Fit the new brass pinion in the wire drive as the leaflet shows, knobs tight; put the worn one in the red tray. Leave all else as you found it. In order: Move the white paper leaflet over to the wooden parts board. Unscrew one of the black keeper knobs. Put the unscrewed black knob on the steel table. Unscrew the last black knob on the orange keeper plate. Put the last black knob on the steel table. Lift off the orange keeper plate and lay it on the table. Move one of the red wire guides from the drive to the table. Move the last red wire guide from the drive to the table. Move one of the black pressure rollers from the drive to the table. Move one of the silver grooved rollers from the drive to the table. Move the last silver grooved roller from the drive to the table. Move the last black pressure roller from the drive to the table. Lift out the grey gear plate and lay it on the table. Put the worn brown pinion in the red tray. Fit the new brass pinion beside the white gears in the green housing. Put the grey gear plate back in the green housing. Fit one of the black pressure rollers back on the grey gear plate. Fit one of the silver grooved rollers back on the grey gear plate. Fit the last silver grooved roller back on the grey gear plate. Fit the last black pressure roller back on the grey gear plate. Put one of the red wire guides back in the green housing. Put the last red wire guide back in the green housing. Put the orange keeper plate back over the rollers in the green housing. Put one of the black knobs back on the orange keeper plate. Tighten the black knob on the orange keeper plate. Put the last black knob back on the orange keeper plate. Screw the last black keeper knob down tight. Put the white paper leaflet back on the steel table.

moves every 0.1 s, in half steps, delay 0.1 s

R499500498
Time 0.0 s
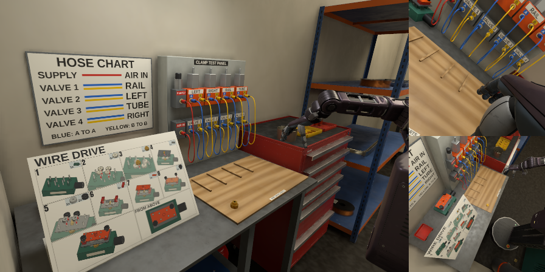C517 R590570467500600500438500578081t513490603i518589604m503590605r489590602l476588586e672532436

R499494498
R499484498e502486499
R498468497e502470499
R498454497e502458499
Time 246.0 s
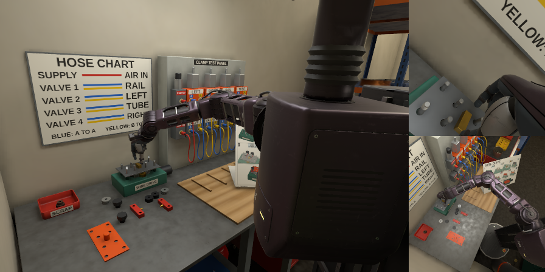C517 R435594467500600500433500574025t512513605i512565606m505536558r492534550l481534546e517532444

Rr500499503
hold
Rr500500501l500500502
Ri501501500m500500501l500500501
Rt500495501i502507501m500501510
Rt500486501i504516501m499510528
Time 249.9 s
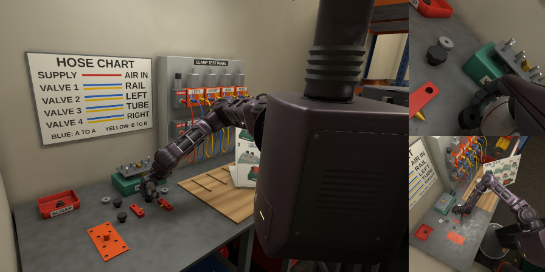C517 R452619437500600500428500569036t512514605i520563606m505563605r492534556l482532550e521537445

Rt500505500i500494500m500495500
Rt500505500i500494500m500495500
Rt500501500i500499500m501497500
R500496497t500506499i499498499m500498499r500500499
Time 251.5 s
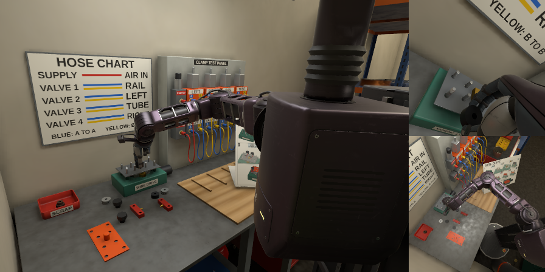C517 R440591452500600499464501593024t512520605i520557605m505557605r492534549l482534544e514531443

R453504555503524500500
R464510542503516500500
R479514526503510500500r499501499l500501499
R491516512
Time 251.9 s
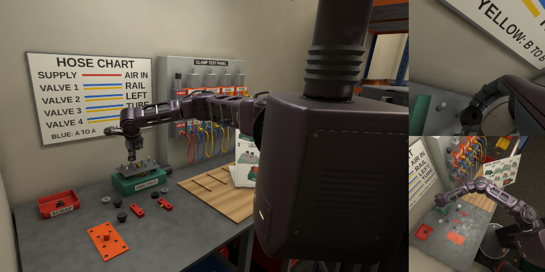C517 R430591464501600499481501598024t512520605i520557605m505557605r492535548l482534544e501532438

R498512504501502502500
hold
hold
hold
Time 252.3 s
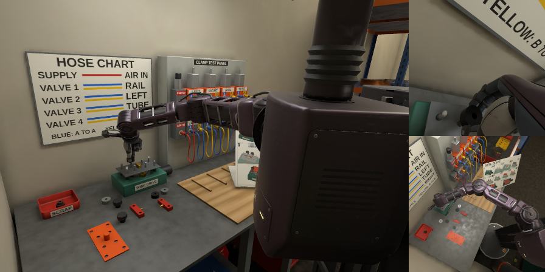C517 R428593466500600500484500599024t512520605i520557605m505557605r491536547l482535543e499534436

R503498498
hold
R503500498
R502504496
R500508497
R500510497
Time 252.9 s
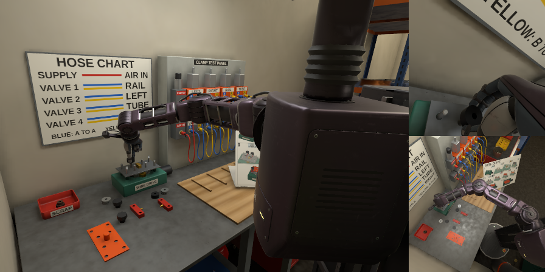C517 R428594466500600500484500599024t512520605i520557605m505557605r491536547l482535543e499534436

R502510499
R503508498
R503508498
R500508497
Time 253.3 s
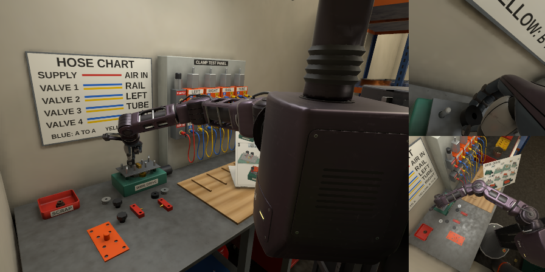C517 R428597466500600500484500599024t512520605i520557605m505557605r491536547l482535543e499535436

R500510497
R500510497
R502510496
R502508496
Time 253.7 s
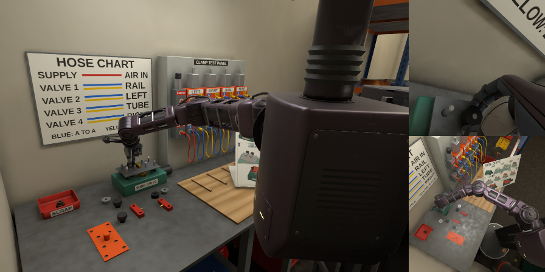C517 R428599466500600500484500599024t512520605i520557605m505557605r491536547l482535543e498536435

R500506497
hold
hold
hold
R503498498500498500500t501506499i500497499m500497499
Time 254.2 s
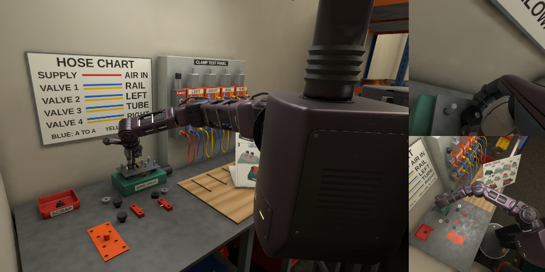C517 R428600466500600500484500599024t512520605i520557605m505557605r491536547l482535543e498537435

Rt501500500i500499500m500499500
Rt500498500i500502500m500502500
R500496497t500496500i500504500m500504500
R500482497t500490500i499511500m500511500r500500501l500500501
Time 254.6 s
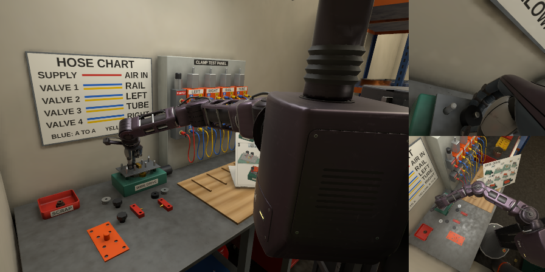C517 R428600466500600500483500598028t512518605i520558606m505559606r491536547l482535543e498537435

R503466498500498500500i500511500m500511500r500499504l501498502
R514454495500496500500t500494500i500507500m500507500r500499503l500498504
R527456490500492500500r500499506l500499503
R552466479500484500500l500500502
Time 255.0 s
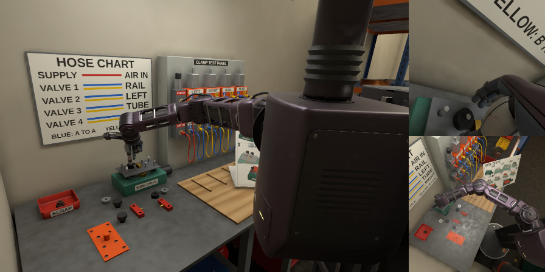C517 R429594465500600500481500598047t512510605i520569606m505569606r491535550l482533546e500535437

R576480468500476500500r500499504l500501503
R597496460500468500500r500500502
R608510454500462500500l500500501
R607534456499460498500l501500501
